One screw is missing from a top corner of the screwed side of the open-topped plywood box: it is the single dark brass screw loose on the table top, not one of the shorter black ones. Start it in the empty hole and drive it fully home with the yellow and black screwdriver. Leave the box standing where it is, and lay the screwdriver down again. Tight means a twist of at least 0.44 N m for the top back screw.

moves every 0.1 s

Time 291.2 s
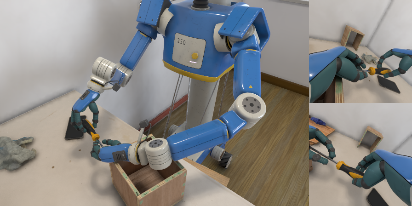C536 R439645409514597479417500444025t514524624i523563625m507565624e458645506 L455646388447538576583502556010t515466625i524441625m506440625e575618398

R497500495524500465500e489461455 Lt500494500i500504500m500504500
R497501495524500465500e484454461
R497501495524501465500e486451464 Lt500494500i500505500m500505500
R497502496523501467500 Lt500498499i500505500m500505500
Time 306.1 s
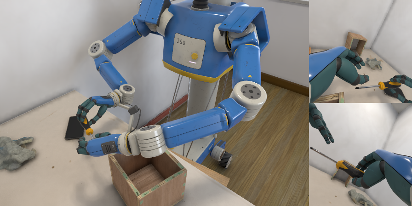C536 R434645418446548431458413473026t516525624i524565625m507566625e431626530 L450631379449548571581500558030t515476625i524431626m506431625e570604394

R506495495498497505500
R503497498
hold
R500498501
hold
R502499499500499500500
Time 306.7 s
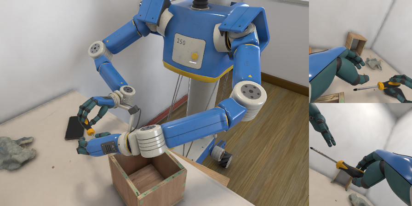C536 R435645416446546430461412473026t516525624i524565625m507566625e431626529 L450631379449548571581500558030t515476625i524431626m506431625e570604394

R506500495499498500500
R509500493499497500500
R510500492499497499500
R508500493
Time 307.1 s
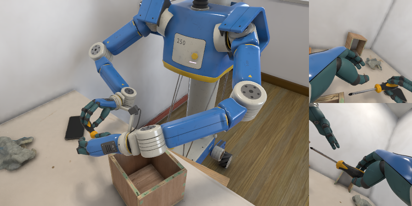C536 R438645413449545427462412472026t516525624i524565625m507566625e432627527 L450631379449548571581500558030t515476625i524431626m506431625e570604394

R506499494499499500500
R504499496
hold
hold
hold
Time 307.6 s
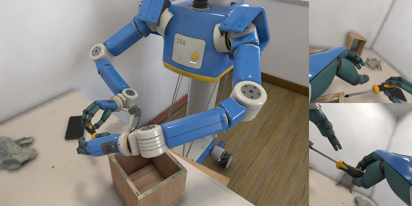C536 R440646412449545427462412473026t516525624i524565625m507566625e433628525 L450631379449548571581500558030t515476625i524431626m506431625e570604394

R501497502
hold
hold
R501498501
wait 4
R502499500
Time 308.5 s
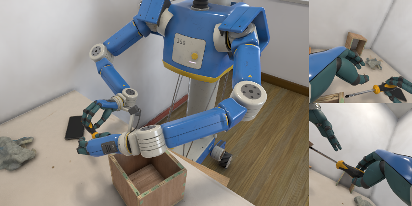C536 R440645412449545427462412473026t516525624i524565625m507566625e433628525 L450631379449548571581500558030t515476625i524431626m506431625e570604394

hold
hold
hold
R500498501
R499498501
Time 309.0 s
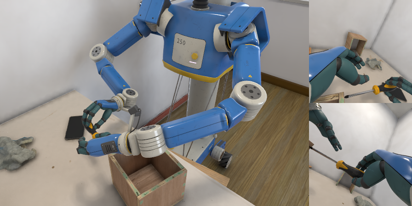C536 R440645412449545427462412473026t516525624i524565625m507566625e433628525 L450631379449548571581500558030t515476625i524431626m506431625e570604394

hold
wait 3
R500499500
hold
R501498500
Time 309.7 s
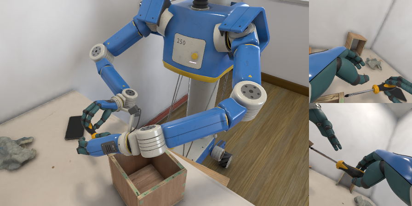C536 R440646411449545427462412473026t516525624i524565625m507566625e433628525 L450631379449548571581500558030t515476625i524431626m506431625e570604394

R502498500
R502498499
hold
R501498500
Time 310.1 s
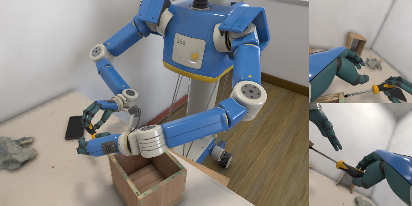C536 R440646411449545427462412473026t515525624i524565625m507566625e433628525 L450631379449548571581500558030t515476625i524431626m506431625e570604394

R502498500
hold
hold
hold
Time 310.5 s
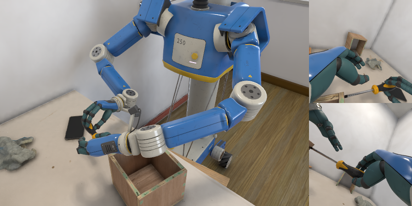C536 R440645411449545427462412473026t515525624i524565625m507566625e434629524 L450631379449548571581500558030t515476625i524431626m506431625e570604394

L505503507503501502500
L510508514505501504500
R501499500 L513514518507501505500
L514516519508502506500
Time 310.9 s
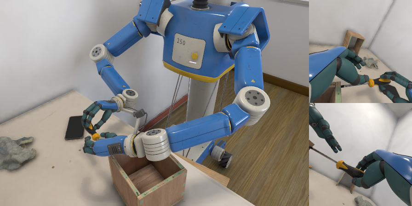C536 R440646411449545427462412473026t515525624i524565625m507566625e434629524 L454635385447539575582500557030t515476625i524431626m506431625e574609395

L510519515506502504500e508522508
L506520509503501502500e502515506
L502517504501500501500
L501513502
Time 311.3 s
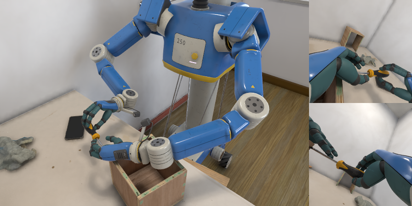C536 R440646411449545427462412473026t515525624i524565625m507566625e434629524 L456643388447534578583500556030t515476625i524431626m506431625e577617398

L500508501
L501505501
R501498500 L501504501
R501498499e499497496 L501505501
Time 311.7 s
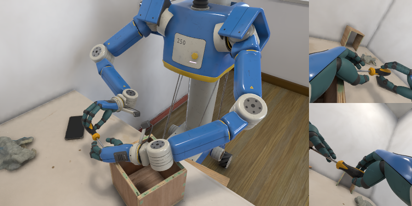C536 R440645411449545427462412473026t515525624i524565625m507566625e434629524 L456645388447535577583501556030t515476625i524431626m506431625e576618398

R501499498 L501507501
R502499498 L501508501
L501508501
hold
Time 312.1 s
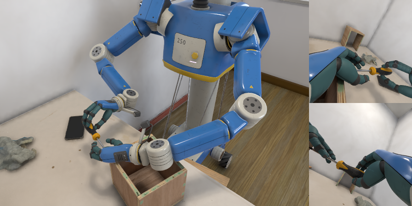C536 R441645411449544427462412473026t515525624i524565625m506566625e433628523 L456646388447537576583501556030t515476625i524431626m506431625e575618398

L501507501
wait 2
Rt502526492i499488496m499485494
Rt504538484i498481493m499479490
Rt504540483i497481493
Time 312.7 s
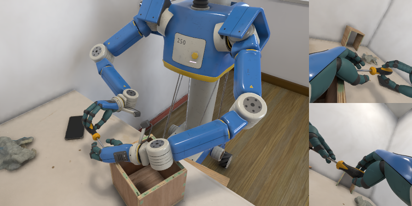C536 R441645411449545427462412473025t515525624i524564625m507565625e434628523 L456646388447538576583502556030t515476625i524431626m506431625e575618398

Rm499479490
Rt505540483m498479490
hold
hold
R502499497502503500500 Lt500493500i500506500m500510500
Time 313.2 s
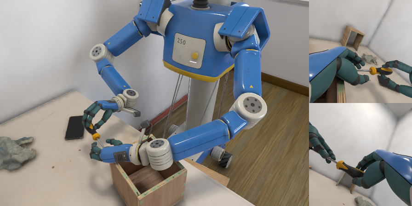C536 R441645411448545427462412473024t515525624i524564625m507565625e434628523 L456646388447538576583502556029t515475625i524431626m506431625e575618398

R502499496504506499500
R501498496507505495500 Lt500494500i500506500m500505500
R501497496508502490500 Lt500494500i500506500m500503500
R500496496509500486500 Lt500496499i500502500
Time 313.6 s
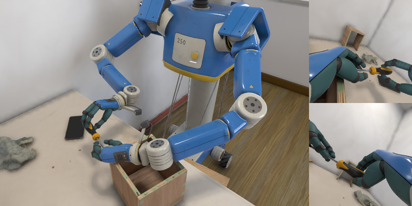C536 R440645410449556435452418468024t514525624i523564625m507565625e434628521 L456646388447538576583502556012t515467625i524439626m506440625e575618398

R500497496510499486500e494490498 Lt500497500i500503500
R501498497507499491500e496492497 Lt500499500
R502499498503500496500
hold
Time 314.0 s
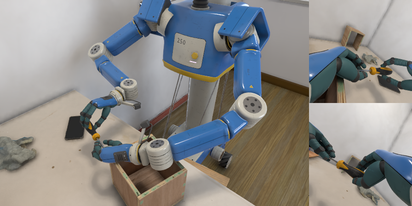C536 R440645410456566439444427461024t514525624i523564625m507565625e433626521 L456646388447538576583502556009t515466625i524441626m506441625e575618398

hold
hold
R500499496506500492500
R498498495511500484500
R498496495513499480500e493484494
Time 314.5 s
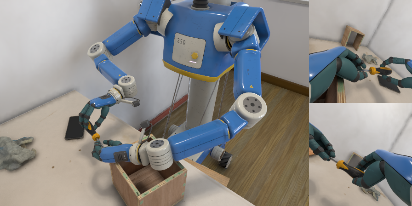C536 R440645410463574444436436457024t514525624i523564625m507565625e432624520 L456646388447538576583502556009t515466625i524441626m506441625e575618398

R499497496513499481500e493484493
R500497497509500487500t507540482e496489494
hold
hold
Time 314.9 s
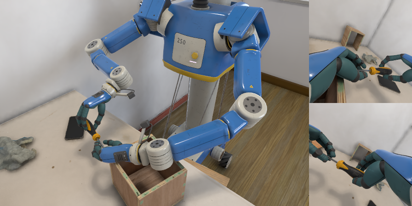C536 R440645410478586454426455450024t514526624i523564625m507566625e430620519 L456646388447538576583502556009t515466625i524441626m506441625e575618398

hold
R499499497506500492500
R498499496511500484500
R497498495514500480500
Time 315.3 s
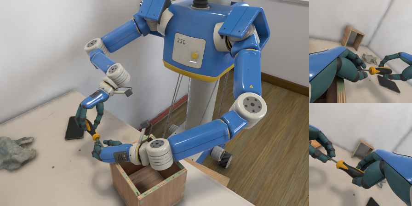C536 R440645410487591460422466447024t514525624i523564625m507566625e430618517 L456646388447538576583502556009t515466625i524441626m506441625e575618398

R498498496514500481500
R499498497509500487500
hold
hold
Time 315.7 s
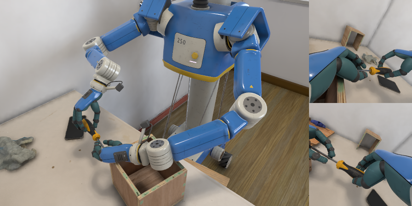C536 R440645409504596472418487444024t514525624i523564625m507565625e429615515 L456646388447538576583502556009t515466625i524441626m506441625e575618398

hold
R500500498505500493500
R499500497509500488500e499490490
R499499497508500490500
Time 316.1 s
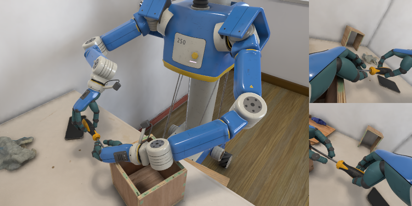C536 R440645409512597477417497444024t514525624i523564625m507565625e429614513 L456646388447538576583502556009t515466625i524441626m506441625e575618398

hold
R502499499501500498500
Rt508541482
R501500498
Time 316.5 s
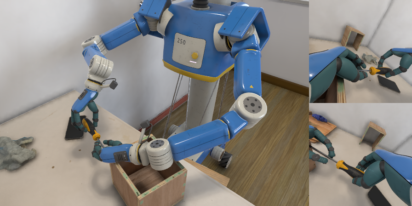C536 R440645410515597480417501444024t515525624i523564625m507565625e429613512 L456646388447538576583502556009t515466625i524441626m506441625e576618398

R500501497503501495500
R499501497509501488500
R498500496513500482500
R498500496514500480500
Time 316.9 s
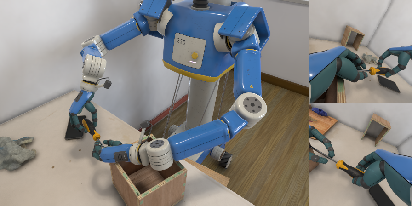C536 R439645409528595489418518445024t514525624i524564625m507565625e429611509 L456646388447538576583502556009t515466625i524441626m506441625e575618398

R499501497511500483500
R500500498506500491500
hold
hold
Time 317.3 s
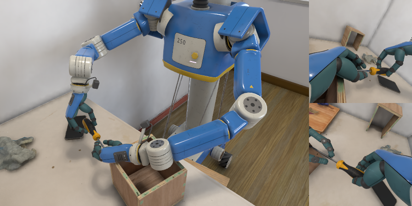C536 R439645409542591498422535448024t515525624i524564625m507565625e431610505 L456646388447538576583502556009t515466625i524441626m506441625e576618398

hold
R500501497506501491500
R499502497512501483500
R498502496515501479500
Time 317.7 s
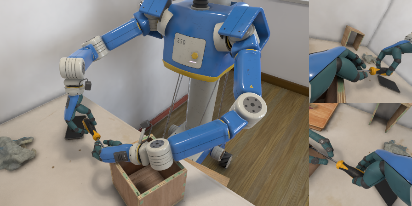C536 R439645409555583506428551453024t515525624i524564625m507565625e432609502 L456646388447538576583501556009t515466625i524441626m506441625e575618398

R499502497514500481500
R501501498509500488500
hold
R502500499501500498500
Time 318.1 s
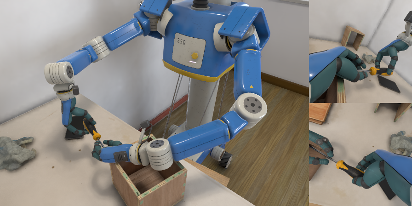C536 R439645409566574514436565459024t515525624i524564625m507565625e435607495 L456646388447538576583502556009t515466625i524441626m506441625e576618398

hold
hold
R501499498499500501500 Lt500494500i500506500m500505500
R500499498498500503500
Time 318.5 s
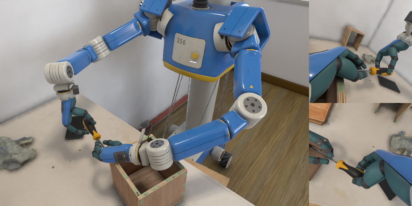C536 R439645409566574513436564458024t515525624i524564625m507565625e435607495 L456646388447538576583502556004t515463625i524444626m506444625e576618398

R501499498498500504500 Lt500494500i500507500m500505500
R502500499498500504500 Lt500497499i499503499m500501499
Lt500495498i499504498m500502499
R501500498 Lt501493497i499504497m500503498
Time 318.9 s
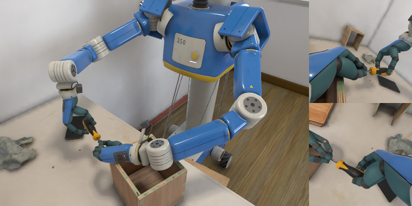C536 R439646409562577511433560456024t515525624i524564625m507565625e434607497 L456646388447538576583501556000t515460624i523451625m507446625e576618398

Li500500499
Rt509541482m498478490 Lt501493498i500499500m499505499
Li499501500m499504499
R502499499496500507500t505522494i499491498m499488496
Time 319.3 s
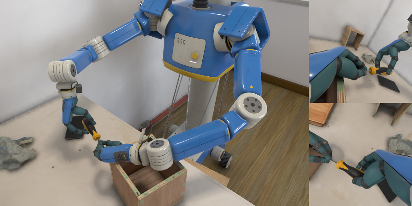C536 R439645409562578511433560456024t514525624i523564625m505566625e434607497 L456646388448538576583501556000t515459624i523450625m506448625e576618398

R503498501488500519500t501500500i501500500m502500500
R505498503482500528500t500498500i500502500m501502500
R506498503479499530500t500496500i500504500m501504500
R506499503479499531500t500491499i500510500m500509499
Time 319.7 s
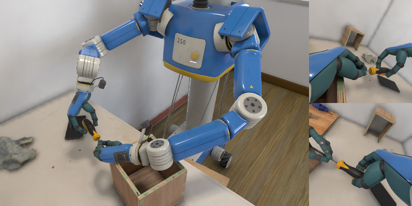C536 R440645409529595489419518445032t514522625i524568625m507570626e430611508 L456646388448538576583502556000t515458624i523450625m506447625e575618398

R505500503479499530500t501491500i500513500m500511499e494509525
R505501504479499530500t501495500i500507500m500507499
R504501504478499530500t501500500m500502500
R504502504478500531500m500499500
